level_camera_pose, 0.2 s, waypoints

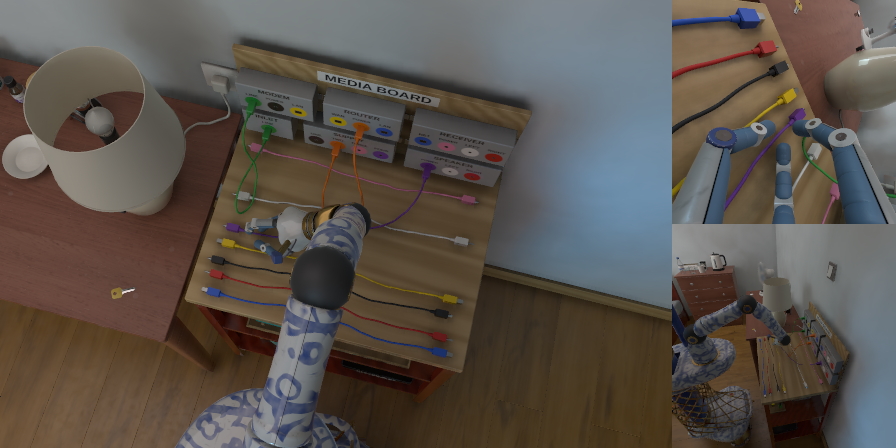R -165 1437 485, -77 62 12, -17 -39 91, 24, tips 0 -20 146, 17 10 147, -18 9 147. Base. Camera 2248, 0 94 33, 100 0 0
R459859371423562512483461591024t500500500i500500500m500500500 B500500500

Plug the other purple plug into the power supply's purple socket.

R452861374424563518490461592023i500499499
